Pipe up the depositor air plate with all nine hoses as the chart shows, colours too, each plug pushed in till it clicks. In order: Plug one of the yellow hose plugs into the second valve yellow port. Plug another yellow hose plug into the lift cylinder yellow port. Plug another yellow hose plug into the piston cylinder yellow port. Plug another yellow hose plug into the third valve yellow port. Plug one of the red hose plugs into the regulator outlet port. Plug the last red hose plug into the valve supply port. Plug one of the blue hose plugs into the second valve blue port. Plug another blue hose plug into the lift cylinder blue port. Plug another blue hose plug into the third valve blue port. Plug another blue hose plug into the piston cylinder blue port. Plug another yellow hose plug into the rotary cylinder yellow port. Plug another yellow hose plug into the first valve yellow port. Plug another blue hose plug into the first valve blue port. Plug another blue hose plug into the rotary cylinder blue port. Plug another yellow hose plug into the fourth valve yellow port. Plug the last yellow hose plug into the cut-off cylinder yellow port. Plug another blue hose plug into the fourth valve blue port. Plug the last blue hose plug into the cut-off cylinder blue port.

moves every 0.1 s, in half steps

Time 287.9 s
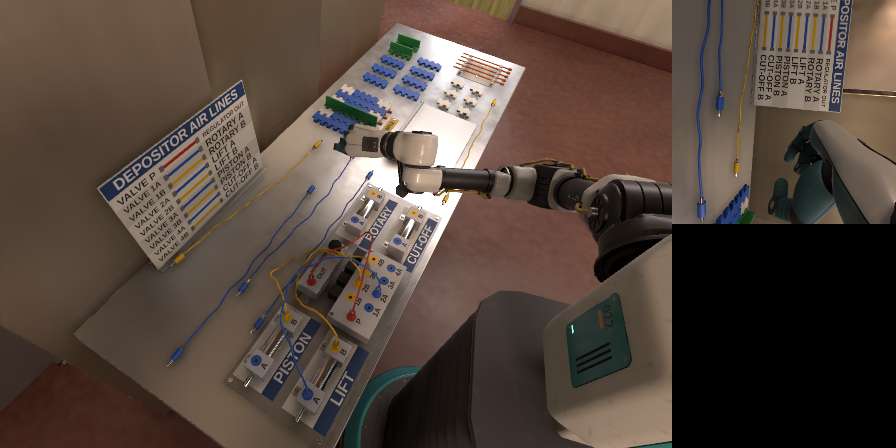C554 R522670440487562577401490492012t517528606i517566608m506544574r490540566l478540559e629648388

R516536625483552492500
R515554616483552492500
R513572602483550492500
R507588573485544494500
R504596548488536496500
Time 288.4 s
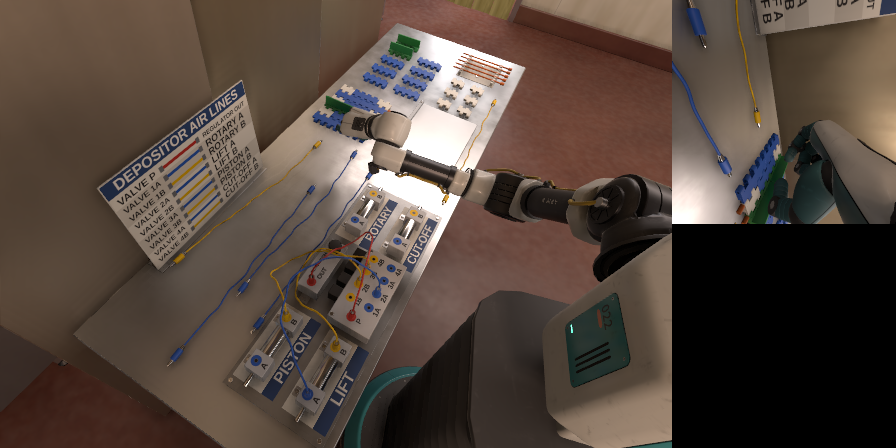C554 R527685466521573565405498532012t517528606i517566608m506544574r490540566l478540559e607655384

R500590520494522498500
R501574506498512499500
R501544496
hold
hold
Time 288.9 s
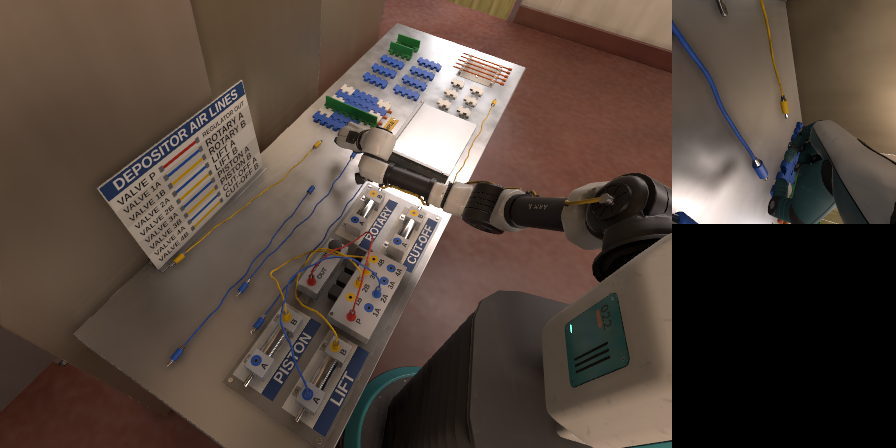C554 R527700469528575560410500543012t517528606i517566608m506544574r490540566l478540559e597658379

hold
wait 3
R502494497
R504494498
hold
hold
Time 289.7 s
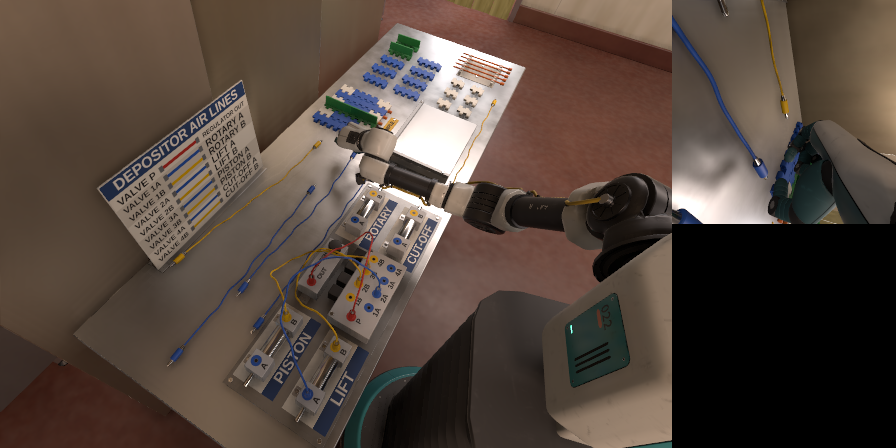C554 R528700469528574560410500543012t517528606i517566608m506544574r490540566l478540559e597658379

hold
R500518493
R500538490
R500546490
R501532496
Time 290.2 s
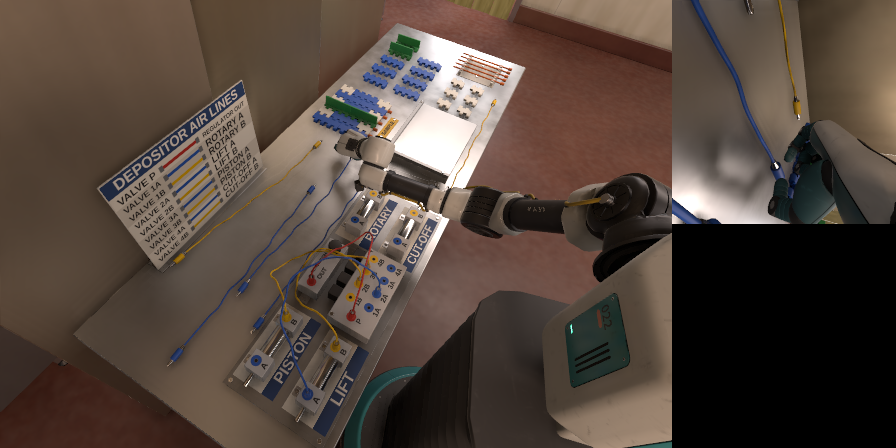C554 R528707468528574560410500543012t517528606i517566608m506544574r490540566l478540559e596660377

R501516498
R502506497
hold
hold
Ri500499500
Rt500505500i500495500
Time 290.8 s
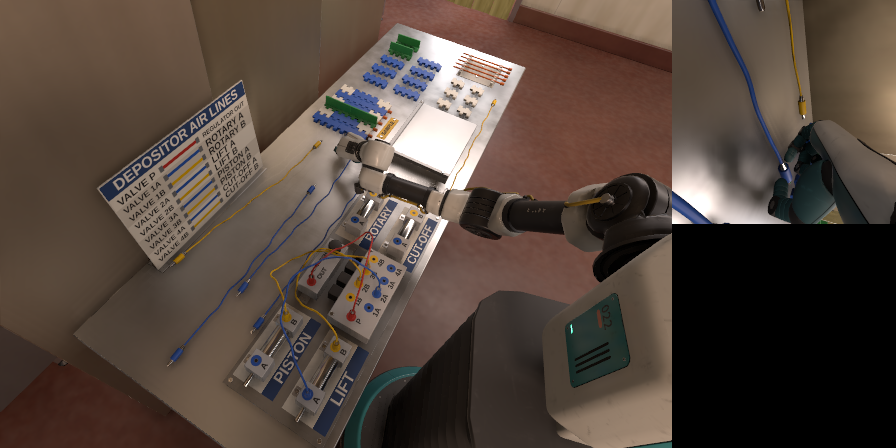C554 R528709468528574561410500543012t517528606i517566608m506544574r490540566l478540559e595660376

hold
Ri501495500
Ri501495500
Ri501495500
Rt500502500i500495500
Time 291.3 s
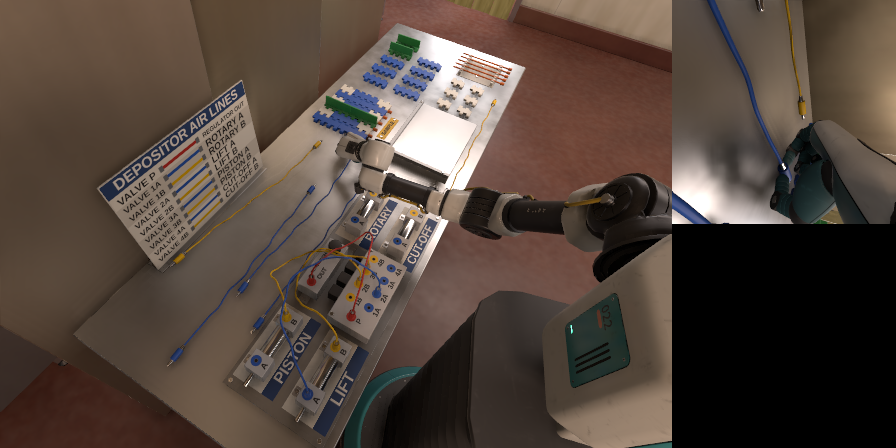C554 R528708468528574561410500543004t517533606i518559608m506544574r490540566l478540559e595660376

Rt501500499i500498499
Rt501504497i501496497m500500497r500500497l501500498
Rt501508496i501493495
Rt501505498i501496498m500500497r500500497l501500497
R500492497i501494497m500500497r500500497
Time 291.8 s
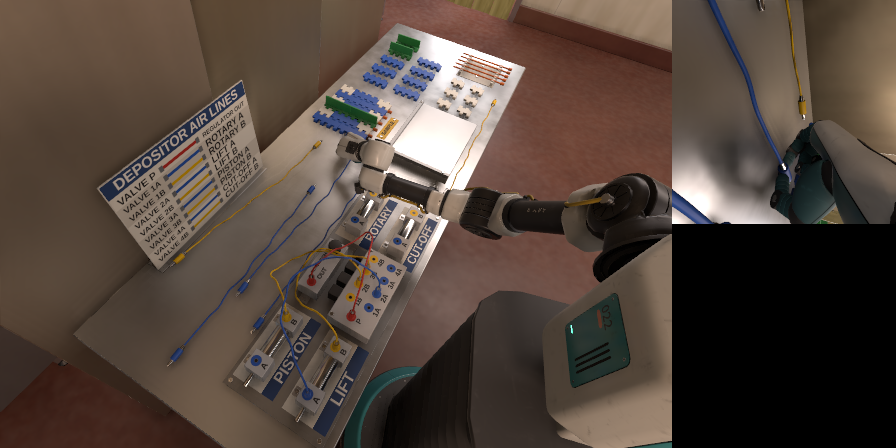C554 R528709468528574560410500543003t518534606i518558607m506544571r490540563l479540557e595660376

R500484497t500502499i500497499m500500497r500500497l501500498
R500466497t500501499m500500497r500500497l500500498
R501444498500502503500m500500497r500500497l500500498
R504422495498510513500t500504498i501495498m500500497l500500498
R510406490494524531500m500500497r500501498l500501498
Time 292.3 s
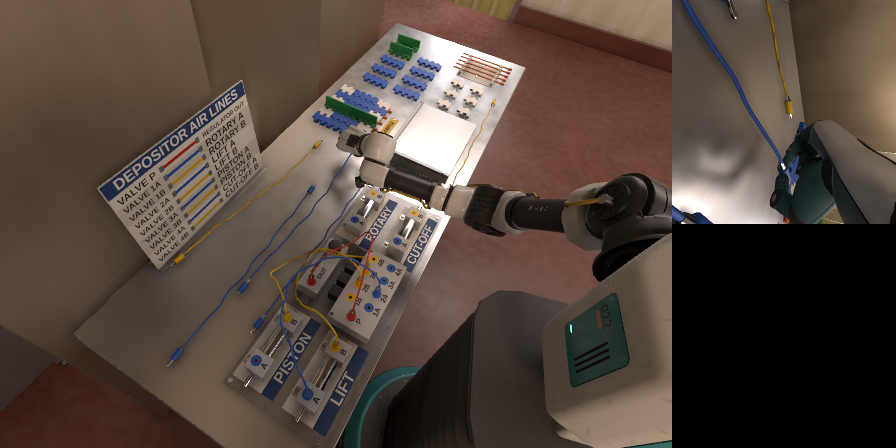C554 R528700468528575560410498544003t518534606i518559608m506544566r490540559l479540553e598659378

R513404482489536547500
R517410478489542554500m500501498l500501499
R519418475488542556500t500505498i501494497r499501499l500501499
R521422473488542556500t500506497i501493496
R522424471488544556500t500507497i501492496r500501499
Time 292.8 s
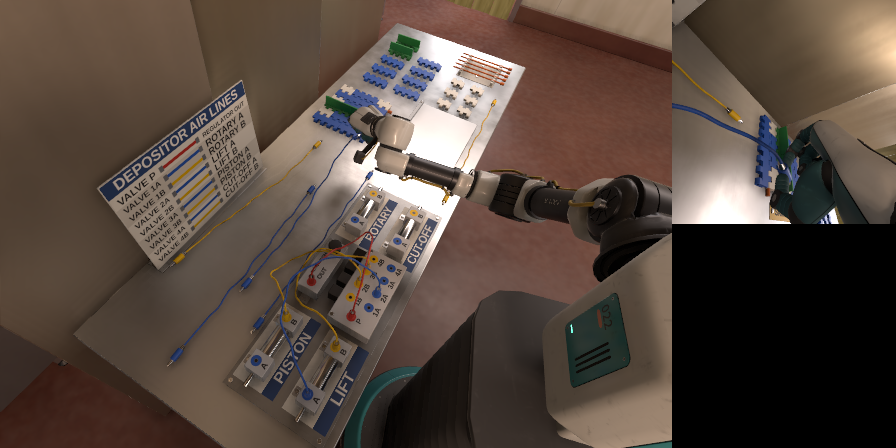C554 R531681462509588546436470570003t518534606i518558608m506545563r490541557l478541552e613654385

R523426467488544556500t501508496i502491495r500501499
R525424464487542553500t501509496i502490495
R529422459488538549500m500500499r500501499
R523436463492528537500
R514464475
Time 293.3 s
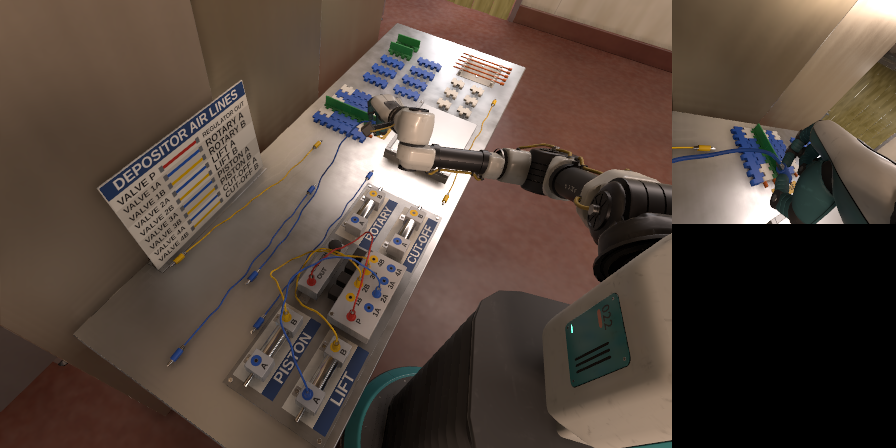C554 R536664454485591539476458588003t518534606i518558608m506545563r490543556l478542551e628640394

R504488491498506506500
Rt500508496i501492495
Rt500505497i501495497l500500499
Rt500504498
Rm500500501
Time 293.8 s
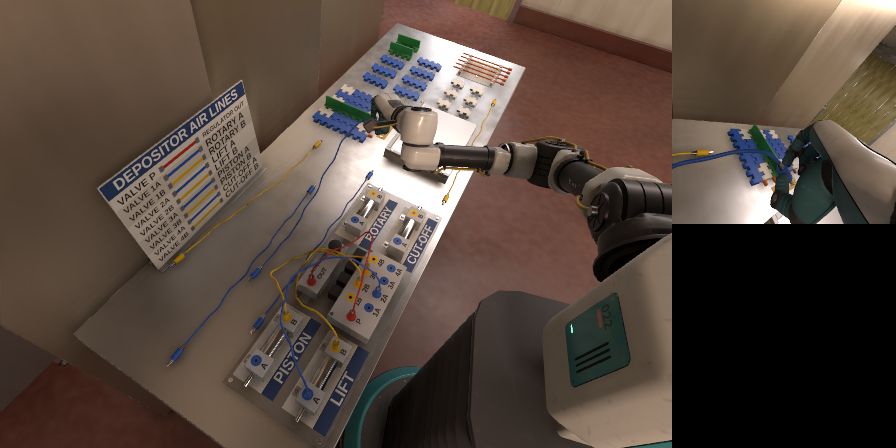C554 R537663453484591539480459589003t517534606i518558608m506545562r490543556l478542551e629638395

Rl501500501
Rr500500501
B498501504
B492504515
B485507530
